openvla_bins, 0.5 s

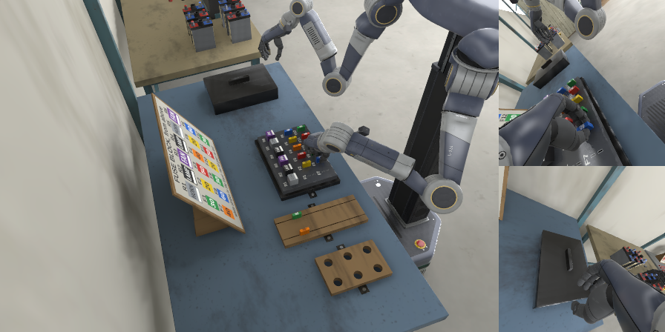R 89 -437 1481, 8 67 74, -95 -17 26, 30, tips 15 25 124, 21 69 125, 4 69 125, -12 70 122, -28 72 109. L 238 -28 1245, 7 65 75, 31 70 -64, 3, tips 15 -37 124, 24 -55 125, 7 -56 124, -10 -42 56, -22 -42 51. Base. Camera 993, -8 -66 -75

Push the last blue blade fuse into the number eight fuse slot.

128 128 128 128 128 128 81 128 128 128 128 128 128 128 128 128 128 128 128 128 128 128 128 128 128 127 128 128 0 127 139 132 130 122 131 128 123 130 128 128 128 128 128 128 128 128 128
